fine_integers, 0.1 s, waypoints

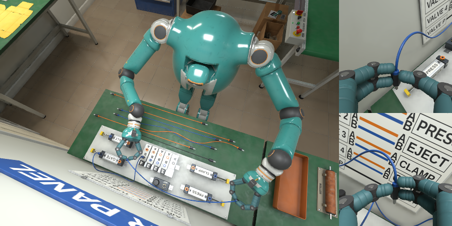R 656 -168 231, 97 22 -13, 25 -86 44, 6, tips 0 -13 129, 12 10 129, -12 11 131. L 641 315 230, 81 -34 -48, -54 -76 -37, 5, tips 0 13 130, 12 -9 131, -12 -11 131. Base. Camera 651 75 955, -35 -19 -92, -36 93 -5
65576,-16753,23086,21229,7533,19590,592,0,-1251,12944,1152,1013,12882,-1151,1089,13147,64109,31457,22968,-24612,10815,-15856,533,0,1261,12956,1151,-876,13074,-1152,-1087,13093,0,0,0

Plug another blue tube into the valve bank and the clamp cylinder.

62829,-12457,20086,21587,2954,19729,0,0,-586,12560,1151,727,12706,-1152,225,12717,59813,28710,19968,-24694,9204,-18206,0,0,659,12655,1151,-406,12793,-1152,-436,12762,19,11,0
